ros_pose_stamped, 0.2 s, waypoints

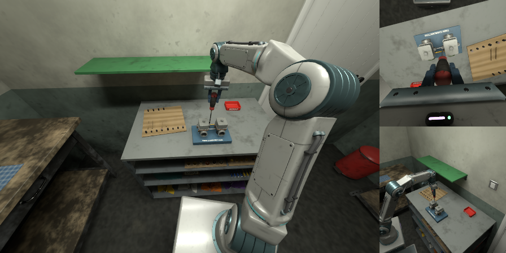R 569 113 296, 5 0 -100, -7 100 0, 31. Camera 3 161 672, 69 9 -72, 13 -99 0
pose: {position: {x: 0.5688, y: 0.1130, z: 0.2963}, orientation: {x: -0.035, y: 0.999, z: 0.001, w: 0.027}}
gripper: {position: 0.0313}

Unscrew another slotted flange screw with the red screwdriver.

pose: {position: {x: 0.5696, y: 0.1162, z: 0.2967}, orientation: {x: 0.212, y: 0.977, z: -0.005, w: 0.026}}
gripper: {position: 0.0226}
